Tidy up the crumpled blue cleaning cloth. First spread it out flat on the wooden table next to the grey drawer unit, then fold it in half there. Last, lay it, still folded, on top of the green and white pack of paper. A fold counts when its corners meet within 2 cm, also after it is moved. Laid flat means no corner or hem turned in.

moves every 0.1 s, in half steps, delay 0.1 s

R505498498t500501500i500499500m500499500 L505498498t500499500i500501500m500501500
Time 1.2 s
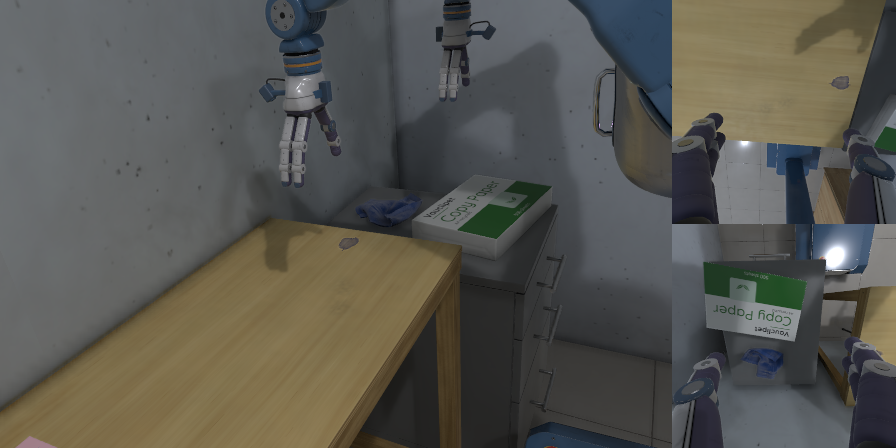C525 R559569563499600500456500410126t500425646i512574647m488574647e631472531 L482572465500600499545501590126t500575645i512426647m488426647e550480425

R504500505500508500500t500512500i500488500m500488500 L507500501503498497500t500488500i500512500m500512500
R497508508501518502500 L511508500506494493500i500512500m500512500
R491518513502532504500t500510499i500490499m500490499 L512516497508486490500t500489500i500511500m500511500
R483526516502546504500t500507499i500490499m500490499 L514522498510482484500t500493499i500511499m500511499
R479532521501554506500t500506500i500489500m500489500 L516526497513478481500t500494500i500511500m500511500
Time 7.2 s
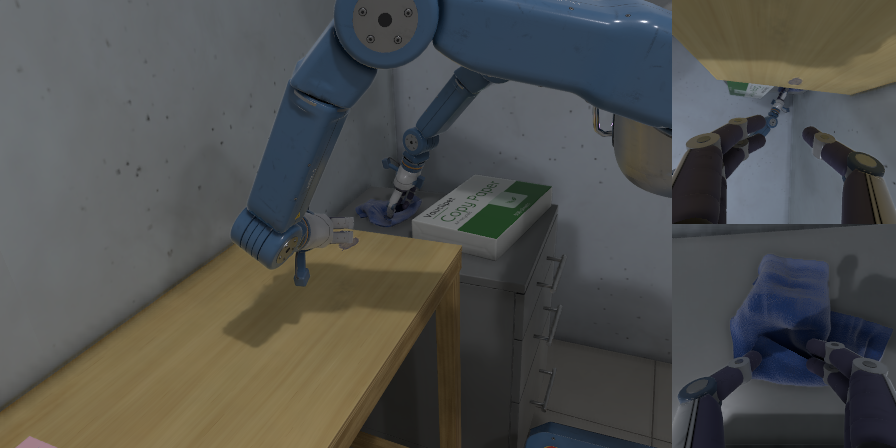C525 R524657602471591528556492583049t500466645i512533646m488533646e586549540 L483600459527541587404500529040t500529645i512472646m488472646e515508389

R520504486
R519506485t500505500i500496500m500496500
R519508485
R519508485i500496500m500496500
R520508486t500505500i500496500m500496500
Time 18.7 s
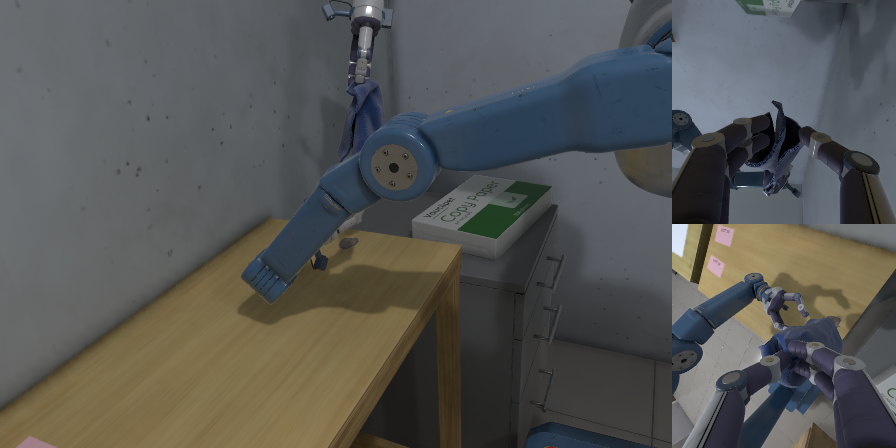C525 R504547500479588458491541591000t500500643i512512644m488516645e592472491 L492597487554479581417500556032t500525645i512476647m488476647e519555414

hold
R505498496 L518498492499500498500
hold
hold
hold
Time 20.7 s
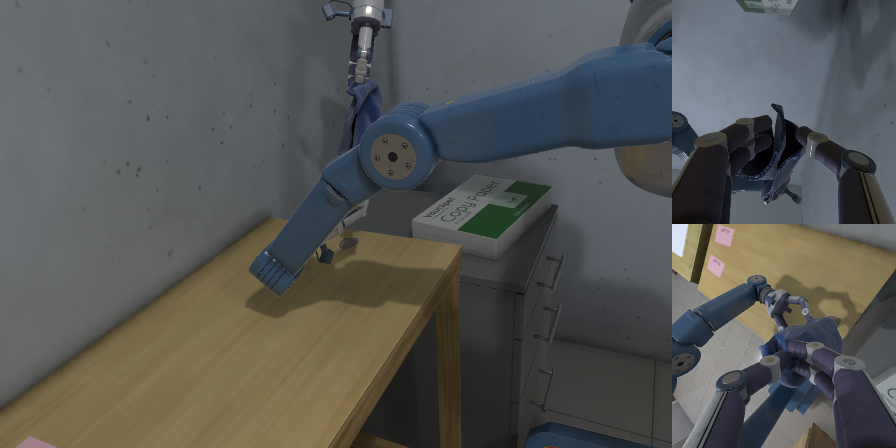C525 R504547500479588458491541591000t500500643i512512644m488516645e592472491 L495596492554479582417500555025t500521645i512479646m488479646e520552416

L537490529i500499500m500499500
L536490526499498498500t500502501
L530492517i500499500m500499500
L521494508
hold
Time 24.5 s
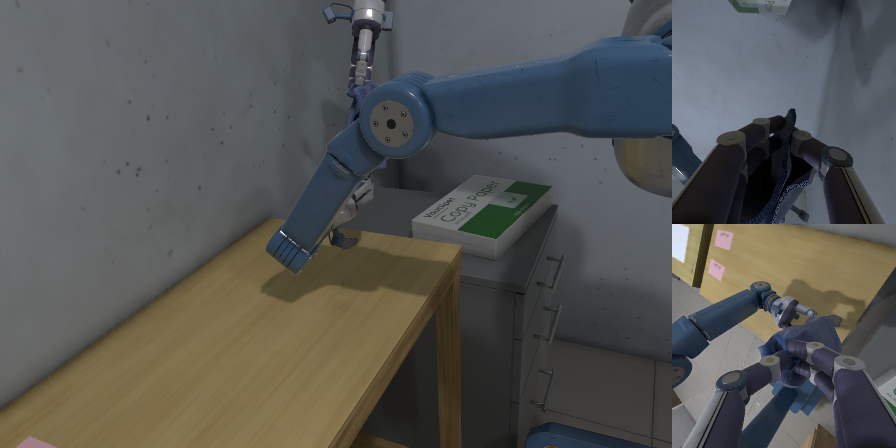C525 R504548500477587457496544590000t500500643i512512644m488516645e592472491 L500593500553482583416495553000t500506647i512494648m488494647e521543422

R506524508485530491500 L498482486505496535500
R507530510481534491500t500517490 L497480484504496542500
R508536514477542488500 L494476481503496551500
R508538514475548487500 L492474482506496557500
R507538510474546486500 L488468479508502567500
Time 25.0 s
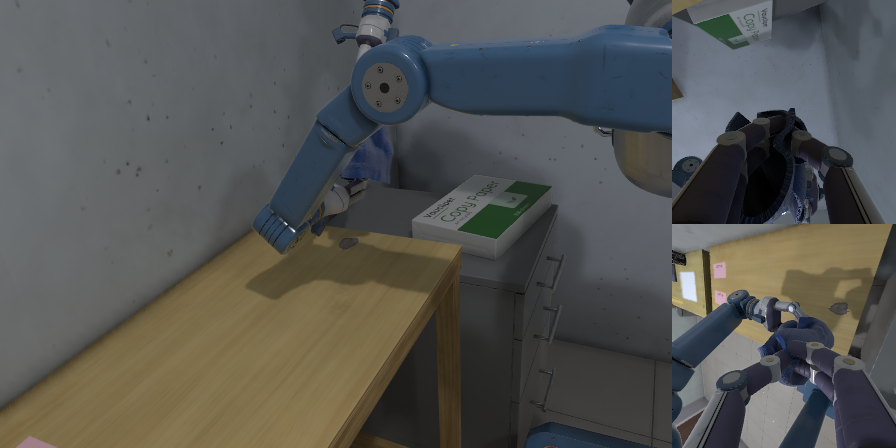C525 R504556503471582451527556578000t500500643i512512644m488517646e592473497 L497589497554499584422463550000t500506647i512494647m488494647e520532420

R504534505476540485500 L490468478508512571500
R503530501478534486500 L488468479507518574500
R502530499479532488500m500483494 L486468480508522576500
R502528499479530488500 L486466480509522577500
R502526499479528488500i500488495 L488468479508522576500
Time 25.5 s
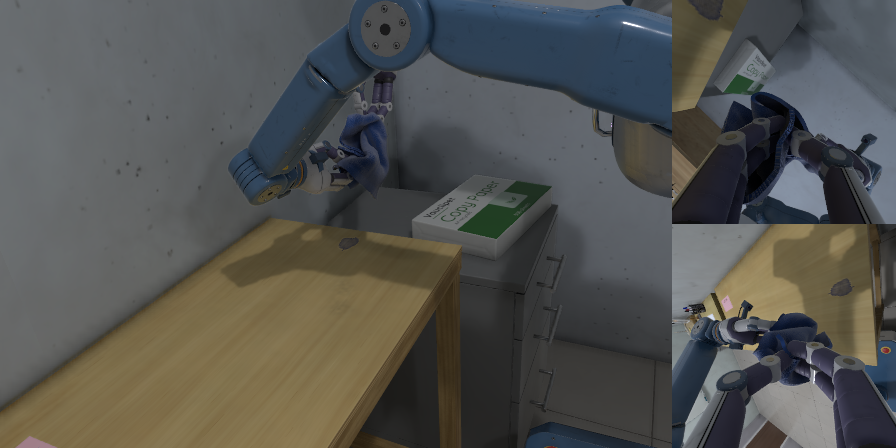C525 R504566505463575445558565549000t500500643i512512644m488517646e591477504 L493582491555531577473419552000t500506647i512494647m488494647e521512416

R502526499479530488500 L488466479509522577500
R501526497477530488500 L490468478507524574500
R499532494474532486500 L489468481506526572500
R496536491470534483500 L491470480504530566500
R492540488467536480500 L491474484502532558500
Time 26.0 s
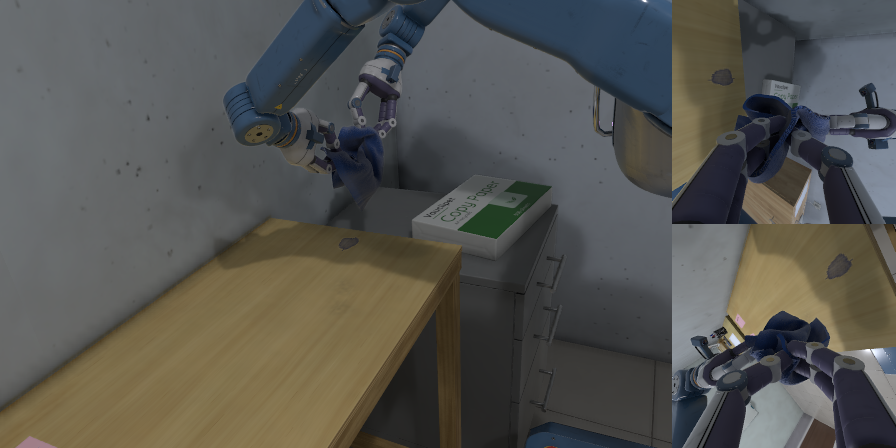C525 R503573504457568441574564519000t500500643i512512644m488517646e589480508 L489576487544556570532417546000t500506647i512494647m488495647e527497413

R492538486467536480500 L492476486500532548500
R493536485468532482500 L494478487497530541500
R495530485473528484500 L496480486497526537500
R497524488476524487500 L500484489498522529500
R498518490482518489500 L500488491499518522500
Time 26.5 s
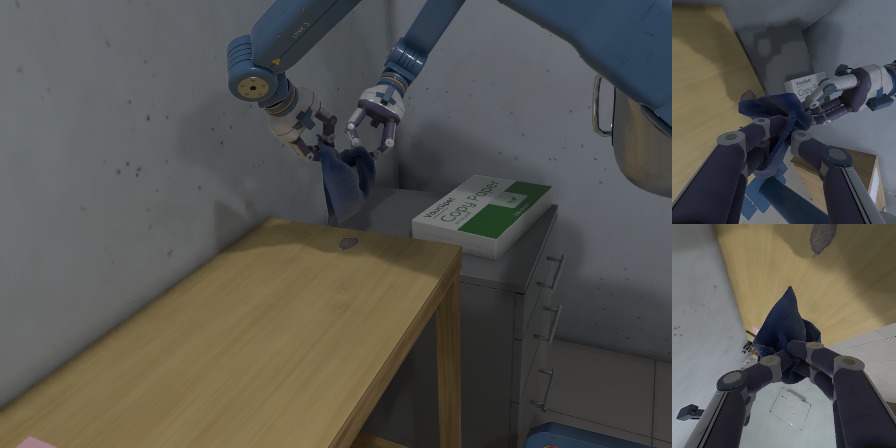C525 R500582502450559437584551481000t500500643i512512644m488517646e584487511 L486571483535572559572439532000t500505646i512494647m488495647e533489413

R499514492486514493500 L501490493498514516500
R499508494491508495500 L500492496499508512500
Rt500506495i500495498m500490496 L503496497501504506500
Rt500486501i500507501m500502499
Rt500476502i500515502m500510500
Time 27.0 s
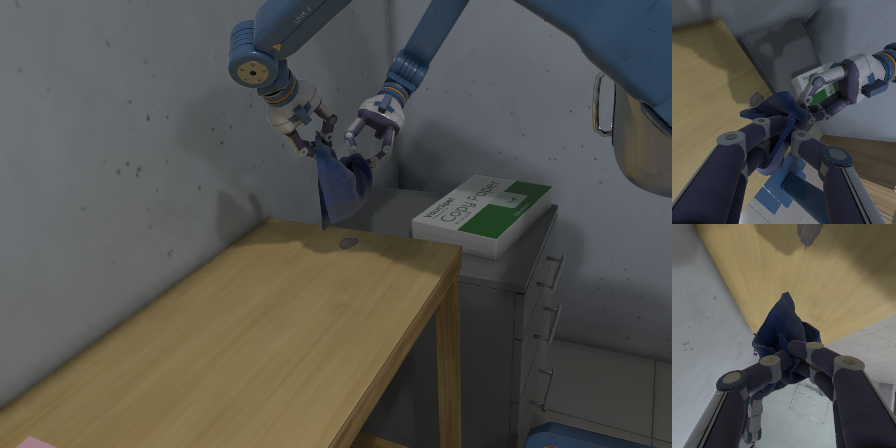C525 R499585501448556436585544469000t500500643i512511644m488516646e582490512 L485570482532577556581447526000t500505646i512494647m488495647e535486414

Rt500475503i500517502m500513501
Rt500479502
Rt500490501i500505501m500505501
Rt500496500
hold
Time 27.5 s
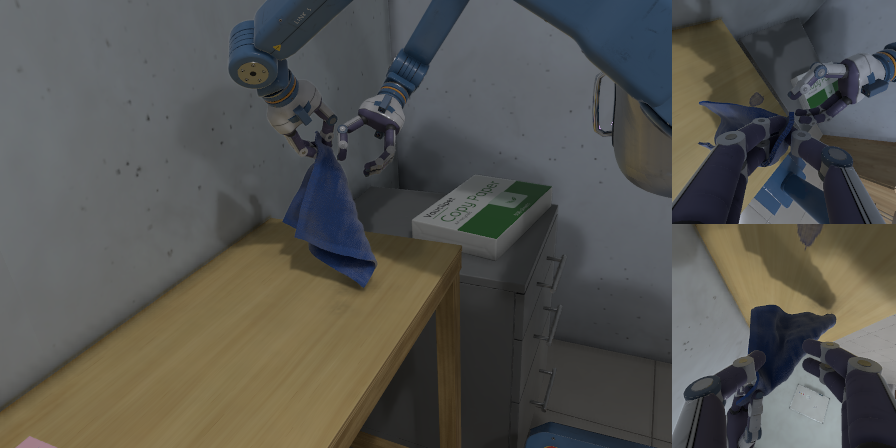C525 R499585501448556436585544470040t500471646i512528647m488528647e582490512 L485570482532576556581447526000t500505646i512494647m488495647e535487414

hold
hold
Rm500499500
R505498498
R511500504 L504494500500504504500
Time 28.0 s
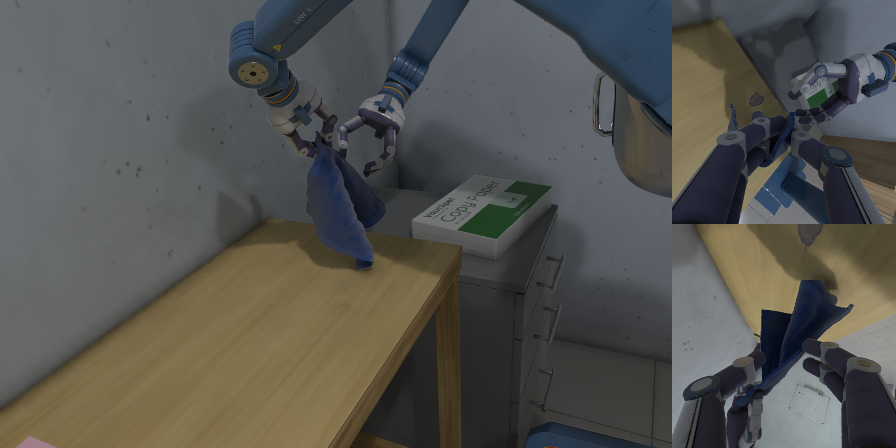C525 R499585501448556436585544470040t500471645i512528647m488528647e582490511 L485570482532576556581447526000t500505646i512494647m488495647e535487414

R518502510 L504488500498510510500
R526502519 L504484505498516514500
R534504526 L505480506497520517500
R541506532 L506478508496522520500
R543508533497502499500 L503476507495524522500
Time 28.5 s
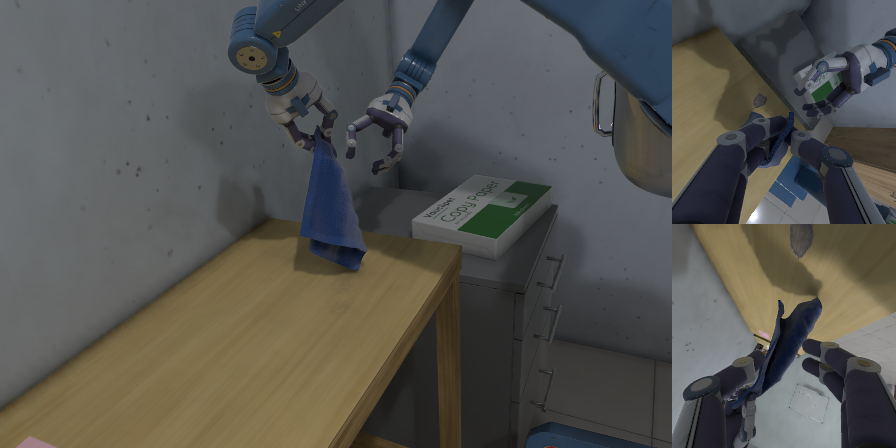C525 R504586505448556436585544470040t500471645i512528647m488528647e584490516 L485567483530581551588456517000t500505646i512494647m488495647e536486415

R541510528494506496500 L503476507495526522500
R536518517489512494500t500505500i500495500m500495500 L503476507496524520500
R529528500480522489500 L505478506497520517500
R522536486471532485500t500502500i500499500m500499500 L504480505498516514500
R517538479467536484500t500505499i500495499m500495499 L504480505499514512500
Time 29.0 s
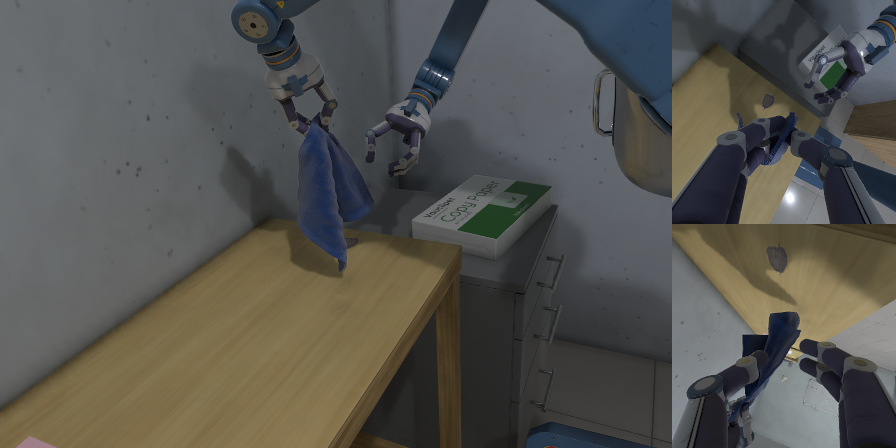C525 R512591510443552436582535455032t500475645i512524647m488524647e590491526 L484562485525588542596473501000t500505646i512494647m488495647e540484419

R516538477467534484500t500500501i500499500m500499500 L504482505499514512500
R513532481471530485500t500505499i500495499m500496499 L504484505498512510500
R512528483475526487500t500499500i500501500m500501500 L504486505500510509500
R511522486480522489500i500501500 L505488502499508507500
R509518487483518492500 L506490499498506505500
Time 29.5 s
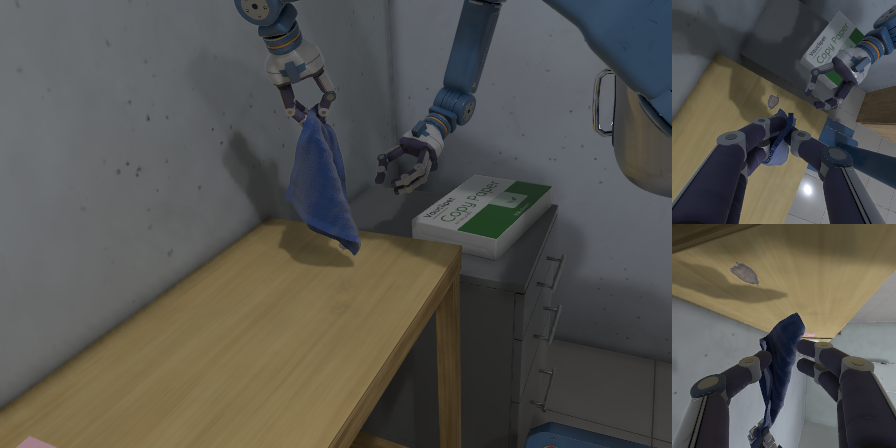C525 R515600505432543440569509428028t500477645i512522646m488522646e586497527 L483558487521590538598481491000t500505646i512494647m488495647e542483421

R508512490489512494500 L506492499500506504500
R507508492492508497500 L506494499
L506496499501502502500
hold
R504498498500500500500
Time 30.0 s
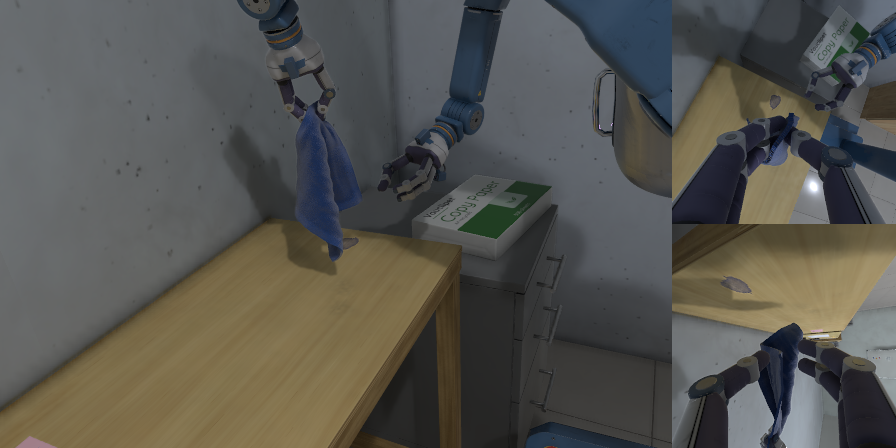C525 R516602504429541443563501422030t500476645i512523646m488523646e584500526 L483557487520591537598484488000t500505646i512494647m488495647e543483422

hold
hold
hold
hold
hold
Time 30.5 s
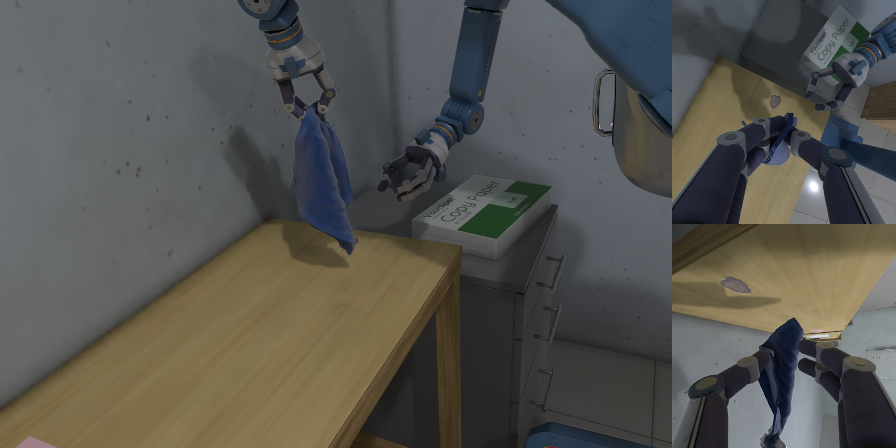C525 R516602504429541443563501422030t500476645i512523646m488523646e584500526 L483557487520591537598484488000t500505646i512494647m488495647e543483422

hold
hold
hold
hold
hold
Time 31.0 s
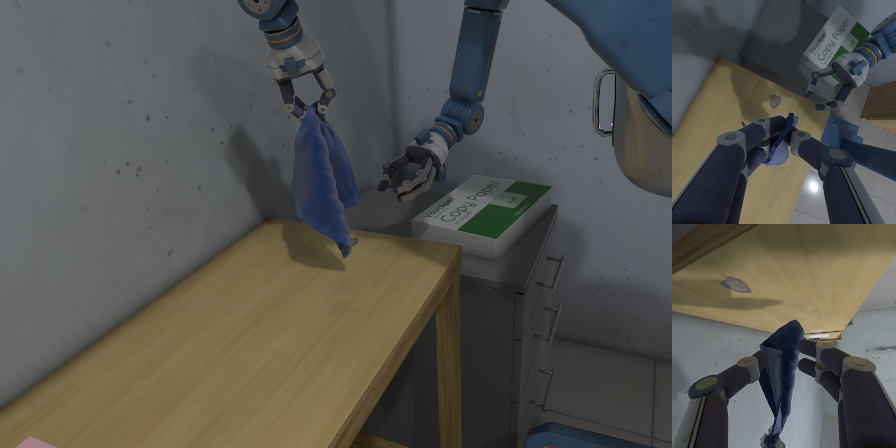C525 R516602504429541443563501422030t500476645i512523646m488523646e584500526 L483557487520591537598484488000t500505646i512494647m488495647e543483422

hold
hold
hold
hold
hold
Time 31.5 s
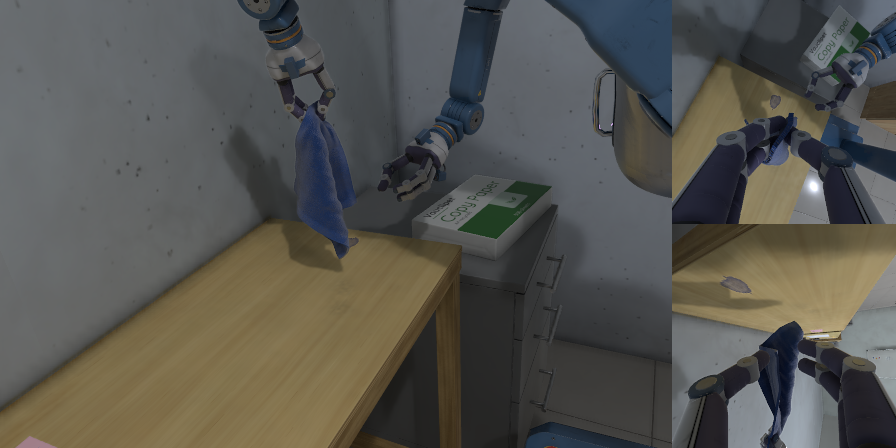C525 R516602504429541443563501422030t500476645i512523646m488523646e584500526 L483557487520591537598484488000t500505646i512494647m488495647e543483422

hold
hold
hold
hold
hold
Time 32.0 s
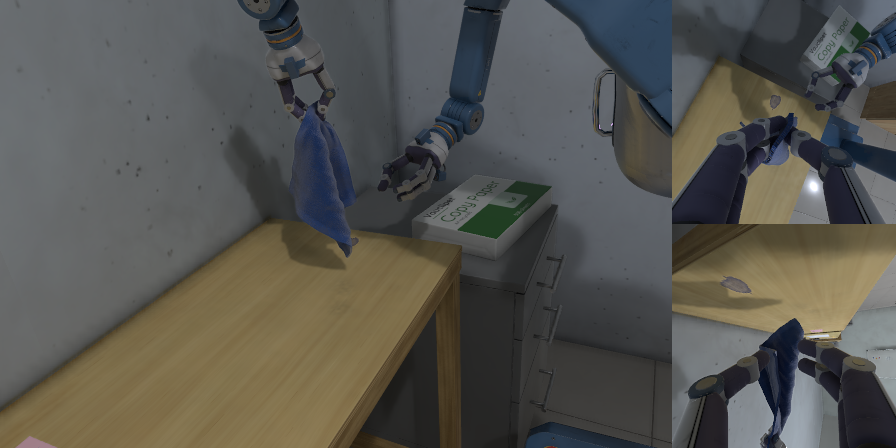C525 R516602504429541443563501422030t500476645i512523646m488523646e584500526 L483557487520591537598484488000t500505646i512494647m488495647e543483422

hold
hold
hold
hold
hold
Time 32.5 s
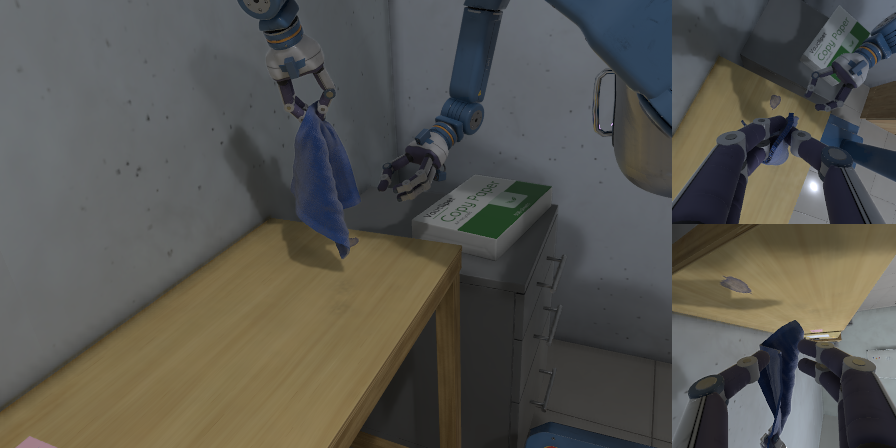C525 R516602504429541443563501422030t500476645i512523646m488523646e584500526 L483557487520591537598484488000t500505646i512494647m488495647e543483422

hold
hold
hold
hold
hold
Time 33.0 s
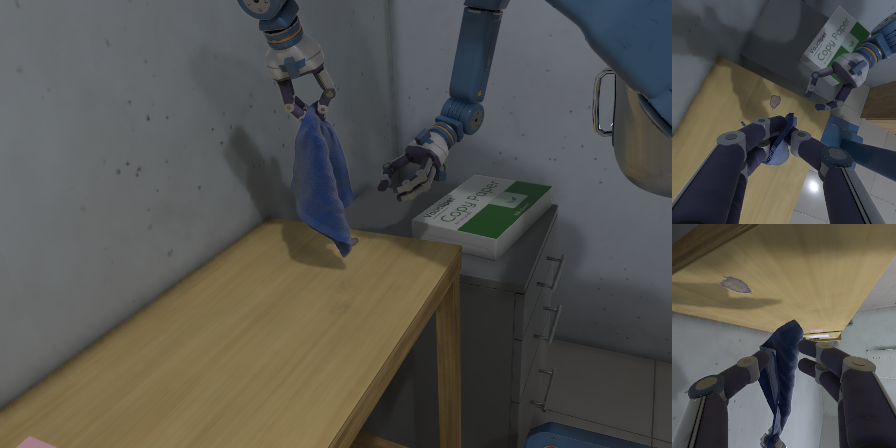C525 R516602504429541443563501422030t500476645i512523646m488523646e584500526 L483557487520591537598484488000t500505646i512494647m488495647e543483422

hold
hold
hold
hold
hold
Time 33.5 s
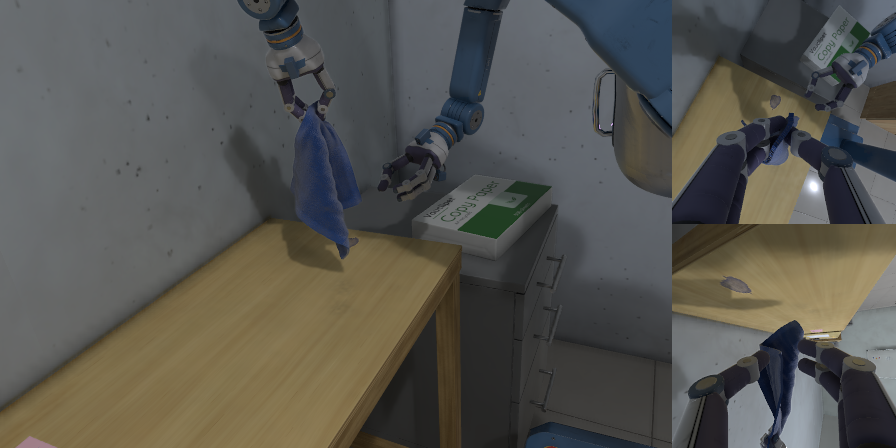C525 R516602504429541443563501422030t500476645i512523646m488523646e584500526 L483557487520591537598484488000t500505646i512494647m488495647e543483422

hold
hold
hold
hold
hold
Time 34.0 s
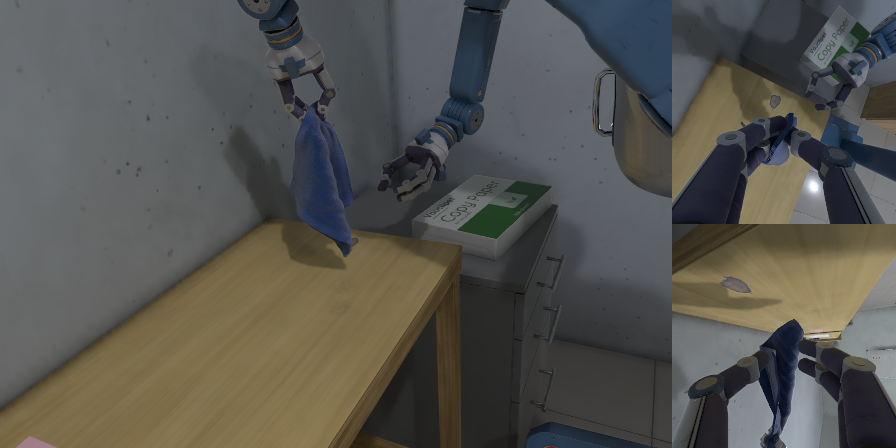C525 R516602504429541443563501422030t500476645i512523646m488523646e584500526 L483557487520591537598484488000t500505646i512494647m488495647e543483422

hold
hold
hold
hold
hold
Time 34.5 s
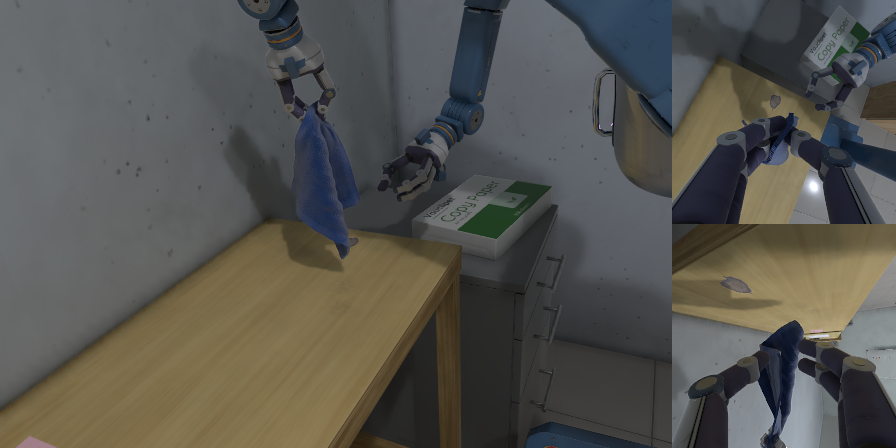C525 R516602504429541443563501422030t500476645i512523646m488523646e584500526 L483557487520591537598484488000t500505646i512494647m488495647e543483422

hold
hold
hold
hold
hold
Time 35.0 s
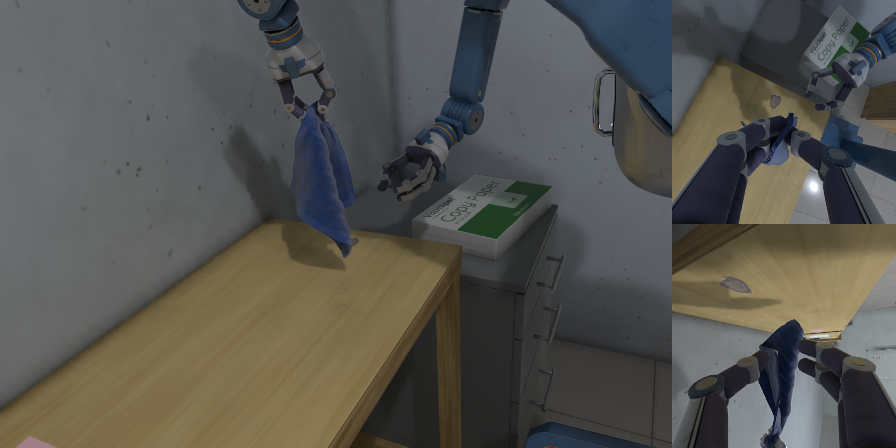C525 R516602504429541443563501422030t500476645i512523646m488523646e584500526 L483557487520591537598484488000t500505646i512494647m488495647e543483422

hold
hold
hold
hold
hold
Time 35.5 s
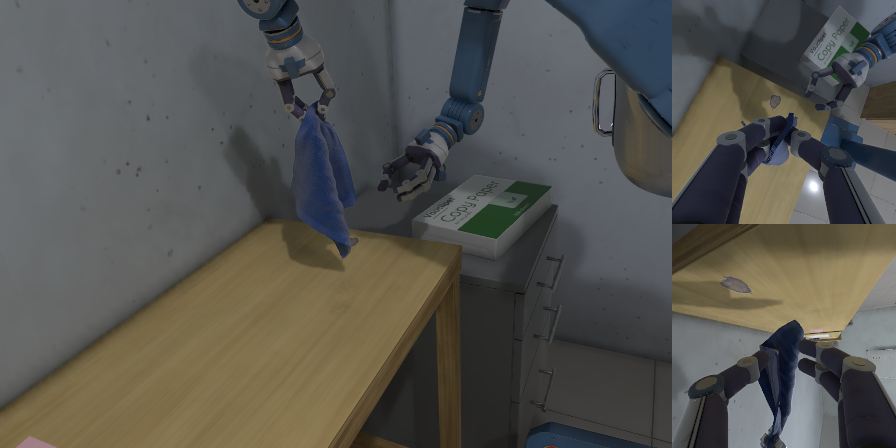C525 R516602504429541443563501422030t500476645i512523646m488523646e584500526 L483557487520591537598484488000t500505646i512494647m488495647e543483422

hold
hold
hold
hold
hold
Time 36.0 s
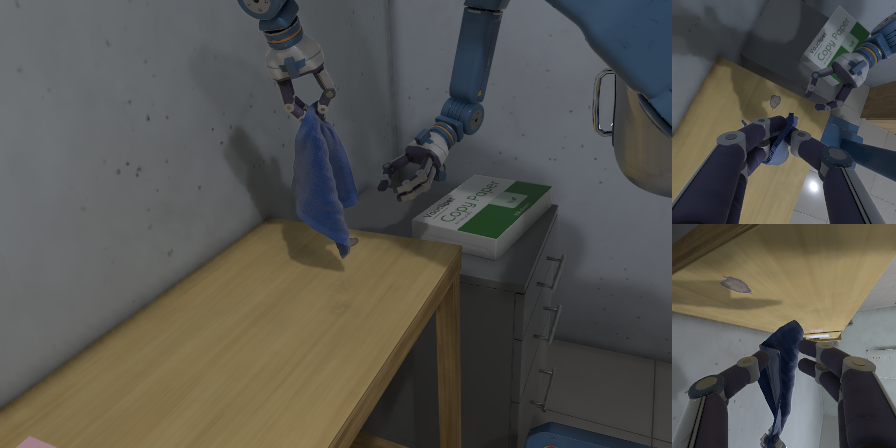C525 R516602504429541443563501422030t500476645i512523646m488523646e584500526 L483557487520591537598484488000t500505646i512494647m488495647e543483422

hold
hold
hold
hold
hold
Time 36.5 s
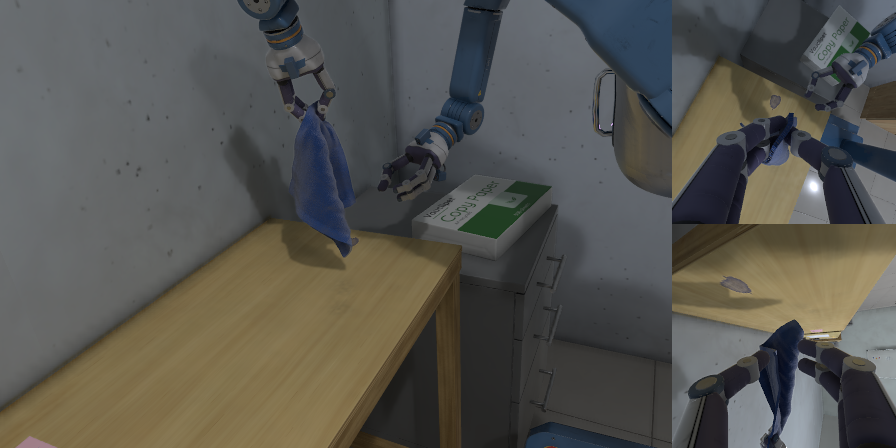C525 R516602504429541443563501422030t500476645i512523646m488523646e584500526 L483557487520591537598484488000t500505646i512494647m488495647e543483422

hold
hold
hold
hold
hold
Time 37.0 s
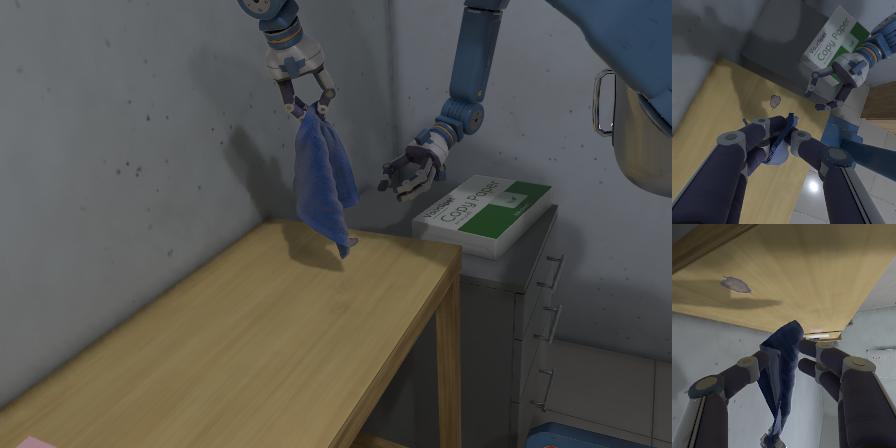C525 R516602504429541443563501422030t500476645i512523646m488523646e584500526 L483557487520591537598484488000t500505646i512494647m488495647e543483422

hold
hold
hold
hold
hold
